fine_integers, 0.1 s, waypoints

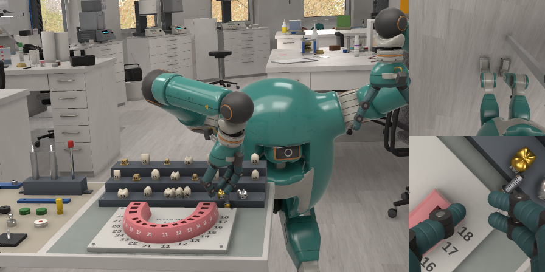R 522 -213 73, -40 -19 -90, -61 79 11, 21, tips 0 -19 145, 12 18 146, -12 18 146. L 499 199 209, 0 0 -100, 0 -100 0, 126, tips 0 75 145, 12 -74 147, -12 -74 147. Base. Camera 1867 -270 510, -97 2 -22, 3 100 -4
52220,-21313,7292,9010,-25344,594,2059,0,-1932,14546,1152,1842,14633,-1151,1833,14645,49925,19925,20860,31395,-11,2,12610,0,7514,14545,1151,-7404,14655,-1152,-7405,14655,0,0,0

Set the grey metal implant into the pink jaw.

48420,-19233,6153,1922,-25190,-476,2105,0,-1941,14534,1152,1812,14665,-1152,1792,14683,50014,19941,20848,31409,24,10,12610,0,7514,14545,1151,-7404,14655,-1152,-7405,14655,6,-22,2
